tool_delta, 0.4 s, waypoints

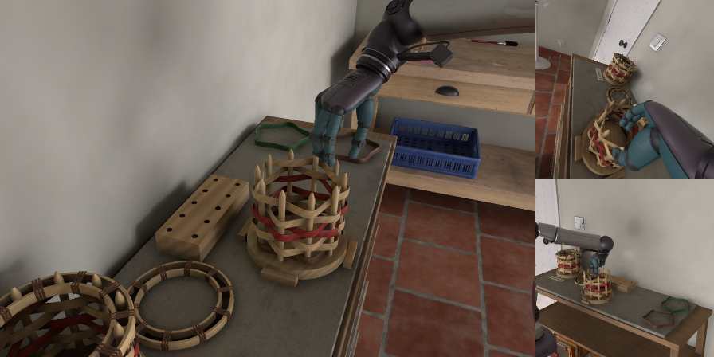R 125 331 627, -6 99 -13, -85 -12 -52, 39, tips 15 20 124, 24 74 125, 6 74 125, -10 41 66, -21 39 60. Base. Camera 525, 1 52 86, 100 -1 0

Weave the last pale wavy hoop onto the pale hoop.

R489504492500497535487t500506500i500492500m500492500r500500500l500500500 B500500500
